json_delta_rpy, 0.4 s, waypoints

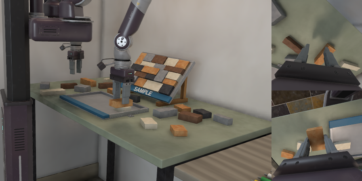R 212 -288 96, -1 -1 -100, -25 97 -1, 48. L 222 448 80, 0 0 -100, 79 61 0, 50. Base. Camera -269 -1453 413, 41 89 -22, 91 -41 5

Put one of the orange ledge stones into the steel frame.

{"right": {"position": {"x": 15.8, "y": 164.8, "z": 0.9}, "rotation": {"roll": 0.8, "pitch": -0.4, "yaw": 0.1}, "grip": 0.37}, "left": {"position": {"x": 0.4, "y": 0.8, "z": -0.9}, "rotation": {"roll": -0.1, "pitch": 0.0, "yaw": 0.0}}}
